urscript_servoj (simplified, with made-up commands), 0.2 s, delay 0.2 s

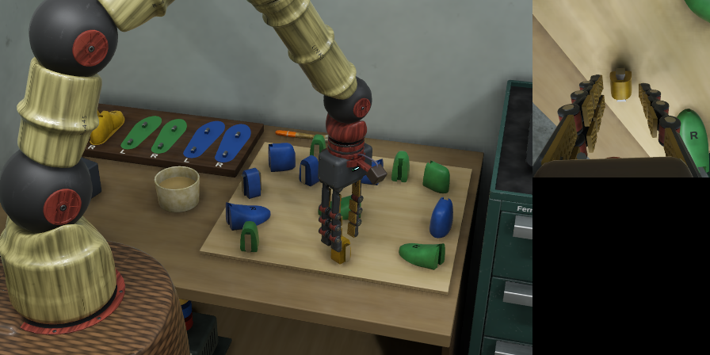R joints 40 19 37 91 1 33 -97, 447 -348 854, 0 1 -100, 83 -55 -1, 43. Torso joints 225. Base. Camera -885 -600 1822, 81 24 -53, 27 -96 -2
servoj([0.7010, 0.3311, 0.6463, 1.5915, 0.0127, 0.5749, -1.6991])
rq_move(172)
set_torso([0.225])
set_base([0.000, 0.000, 0.0000])

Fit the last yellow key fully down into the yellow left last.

servoj([0.7004, 0.3489, 0.6569, 1.5841, 0.0132, 0.5498, -1.6988])
set_base([0.000, 0.000, 0.0002])
